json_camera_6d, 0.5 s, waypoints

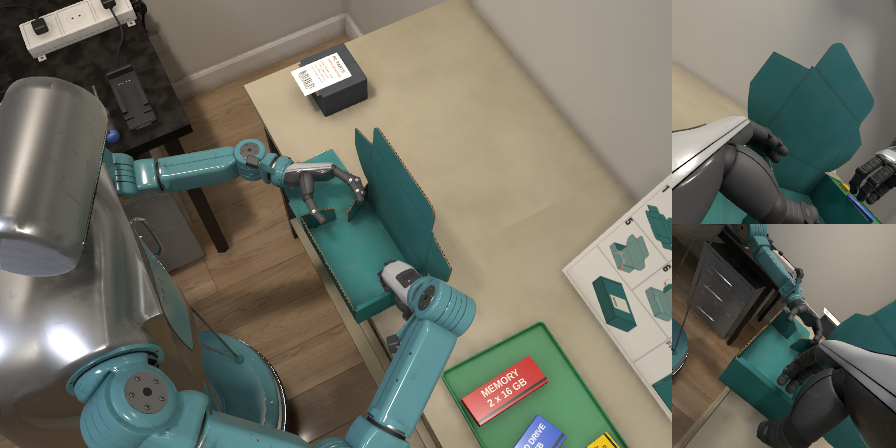R 111 135 1175, 6 46 89, -43 -79 43, 48, tips 15 16 124, 21 78 125, 4 78 125. L 7 -31 1293, 47 81 -35, -87 48 -7, 69, tips 18 -6 125, 21 -90 126, 5 -90 125. Base. Camera 1209, -6 -46 -89
{"right": {"position": [0.111, 0.135, 1.175], "rotation": [-0.900, 0.408, -0.151, -0.431, -0.791, 0.435], "gripper": 0.048, "thumb": [0.015, 0.016, 0.124], "index": [0.021, 0.078, 0.125], "middle": [0.004, 0.078, 0.125]}, "left": {"position": [0.007, -0.031, 1.293], "rotation": [-0.114, -0.343, -0.932, -0.873, 0.482, -0.071], "gripper": 0.069, "thumb": [0.018, -0.006, 0.125], "index": [0.021, -0.090, 0.126], "middle": [0.005, -0.090, 0.125]}, "base": [0.000, 0.000, 0.000]}

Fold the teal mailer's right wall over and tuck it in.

{"right": {"position": [0.113, 0.148, 1.200], "rotation": [-0.900, 0.409, -0.152, -0.432, -0.790, 0.435], "gripper": 0.048, "thumb": [0.015, 0.016, 0.124], "index": [0.021, 0.078, 0.125], "middle": [0.004, 0.078, 0.125]}, "left": {"position": [0.006, -0.030, 1.296], "rotation": [-0.109, -0.342, -0.933, -0.873, 0.482, -0.074], "gripper": 0.070, "thumb": [0.015, -0.004, 0.124], "index": [0.021, -0.090, 0.126], "middle": [0.004, -0.089, 0.125]}, "base": [0.000, 0.000, 0.000]}
